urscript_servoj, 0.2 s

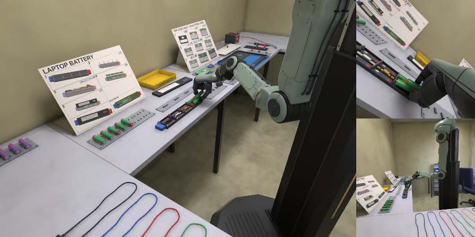R joints 84 -4 103 31 -57 -46, 240 -474 799, 11 -22 -97, 67 -70 24, 4, tips 19 40 148, 21 72 150, 8 54 76, -13 52 67. Torso joints 673. Base. Camera 509 555 1334, -13 -84 -54, -99 16 -2
servoj([1.4638, -0.0745, 1.7963, 0.5361, -0.9884, -0.7979])
rq_move(246)
set_thumb([0.019, 0.040, 0.148])
set_index([0.021, 0.072, 0.150])
set_middle([0.008, 0.054, 0.076])
set_ring([-0.013, 0.052, 0.067])
set_torso([0.673])
set_base([0.000, 0.000, 0.0000])

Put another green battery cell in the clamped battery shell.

servoj([1.4617, -0.0753, 1.7846, 0.5383, -0.9757, -0.8029])
rq_move(255)
set_thumb([0.020, 0.054, 0.144])
set_index([0.023, 0.059, 0.146])
set_middle([0.008, 0.053, 0.076])
set_base([0.000, 0.000, -0.0004])
